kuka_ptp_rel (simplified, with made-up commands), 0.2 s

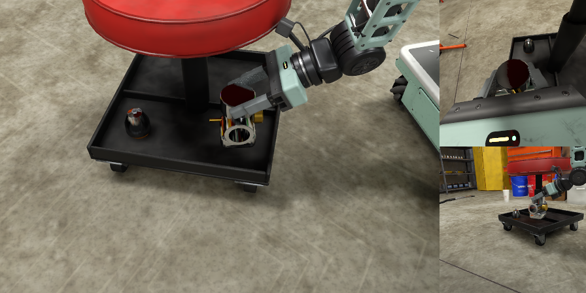R joints -28 54 -24 134 12 -61 22, 745 -122 241, 87 -16 -47, -19 -98 0, 60. Torso joints 50. Camera 887 430 775, -12 -64 -76, -98 22 -2

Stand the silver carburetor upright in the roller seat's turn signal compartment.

PTP_REL {A1 2.40, A2 3.08, A3 0.15, A4 -2.11, A5 -1.12, A6 -1.31, A7 1.07}
GRIP(49.4)
